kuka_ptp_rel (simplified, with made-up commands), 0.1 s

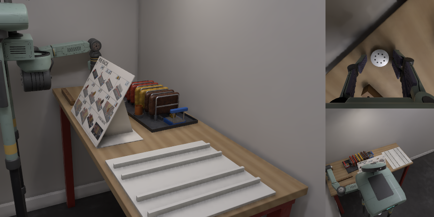R joints -96 94 83 90 91 92 -47, 597 451 12, 7 10 -99, 79 -61 0, 63. Torso joints 613. Base. Camera 173 -1331 505, 42 84 -34, 90 -43 5

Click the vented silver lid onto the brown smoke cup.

PTP_REL {A1 0.01, A2 -0.02, A3 0.05, A4 -0.06, A5 0.02, A6 -0.03, A7 0.05}
GRIP(23.1)
